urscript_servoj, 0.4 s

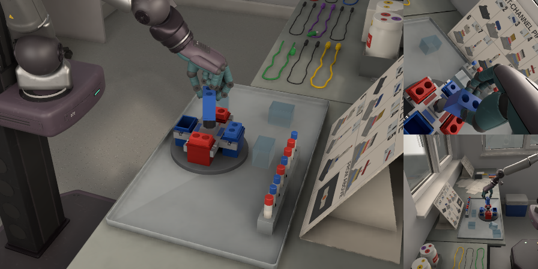R joints 68 18 66 105 0 33 -28, 530 -29 180, 0 0 -100, 94 33 1, 23, tips 14 29 124, 24 67 125, 6 67 125, -10 43 55, -22 42 51. Torso joints 549. Base. Camera 882 -968 778, -30 76 -58, 93 36 -1
servoj([1.1884, 0.3200, 1.1507, 1.8318, -0.0045, 0.5816, -0.4820])
rq_move(195)
set_thumb([0.014, 0.029, 0.124])
set_index([0.024, 0.067, 0.125])
set_middle([0.006, 0.067, 0.125])
set_ring([-0.010, 0.043, 0.055])
set_little([-0.022, 0.042, 0.051])
set_torso([0.549])
set_base([0.000, 0.000, 0.0000])

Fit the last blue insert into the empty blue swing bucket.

servoj([1.3939, -0.0894, 1.2219, 2.0574, 0.4277, 0.5144, -0.5123])
rq_move(233)
set_thumb([0.017, 0.059, 0.112])
set_index([0.022, 0.050, 0.119])
set_middle([0.005, 0.052, 0.119])
set_ring([-0.011, 0.044, 0.055])
set_little([-0.021, 0.041, 0.051])
set_base([0.000, 0.000, 0.0001])
